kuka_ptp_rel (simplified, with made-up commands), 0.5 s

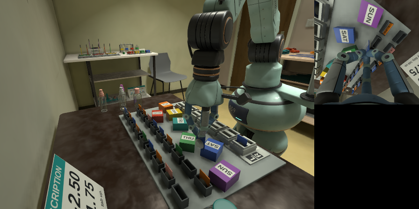R joints -36 32 93 -6 49 25, 427 313 129, 1 0 -100, 97 24 1, 0, tips 0 -10 146, 6 3 146, -6 3 146. Torso joints 287. Base. Camera 607 656 376, -17 -90 -40, -98 19 -3

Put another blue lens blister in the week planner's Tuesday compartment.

PTP_REL {A1 -1.73, A2 -13.80, A3 25.33, A4 -1.63, A5 -11.32, A6 3.78}
GRIP(0.5)
